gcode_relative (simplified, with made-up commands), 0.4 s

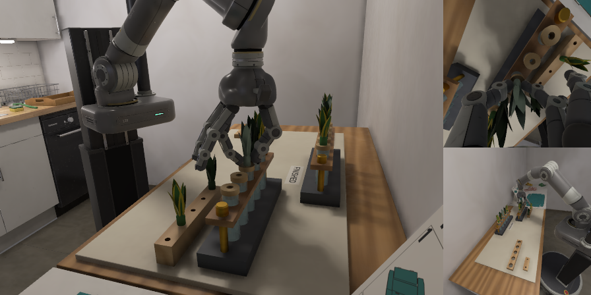R 700 2 168, -2 -4 -100, -49 -87 4, 14, tips 0 -20 175, 30 101 173, 0 18 178, -30 101 174. Camera 1143 -422 380, -74 60 -30, 64 77 -5

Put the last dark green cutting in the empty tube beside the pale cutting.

G91 G1 X0.2 Y-0.1 Z48.3 A0.0 B0.0 C0.0 S47.5
M100 (thumb) 0.0 -18.2 0.1
M100 (index) 0.0 15.8 -9.9
M100 (middle) 0.0 19.1 0.2
M100 (ring) 0.0 16.4 -10.2
